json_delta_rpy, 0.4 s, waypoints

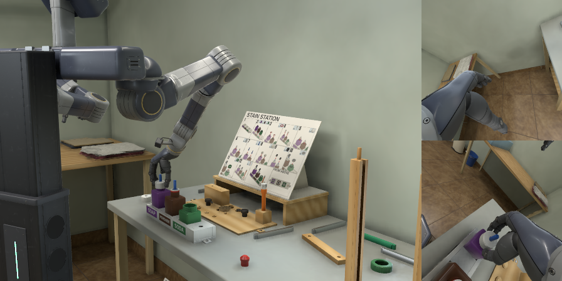R 450 -29 128, 0 0 -100, 24 97 0, 38, tips 15 18 124, 24 72 126, 6 71 125, -10 43 56, -22 42 51. L 543 458 328, 0 0 -100, -100 0 0, 96, tips 15 12 123, 21 -106 124, 4 -106 125, -13 -107 122, -28 -104 102. Base. Camera -936 -930 564, 88 44 -17, 45 -89 0

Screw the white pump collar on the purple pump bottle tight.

{"right": {"position": {"x": 0.2, "y": -0.3, "z": 0.2}, "rotation": {"roll": -0.1, "pitch": 0.1, "yaw": 41.7}, "grip": 0.52, "thumb": {"thumb_x": -0.1, "thumb_y": -3.3, "thumb_z": 0.0}, "index": {"index_x": 0.0, "index_y": 8.0, "index_z": 0.0}, "middle": {"middle_x": 0.0, "middle_y": 8.0, "middle_z": 0.0}, "ring": {"ring_x": 0.0, "ring_y": -2.5, "ring_z": 7.6}, "little": {"little_x": 1.0, "little_y": -2.3, "little_z": 6.5}}, "left": {"position": {"x": 0.1, "y": -0.5, "z": 0.2}}, "base": {"forward": 0.1, "left": -0.2, "turn_left": 0.0}}
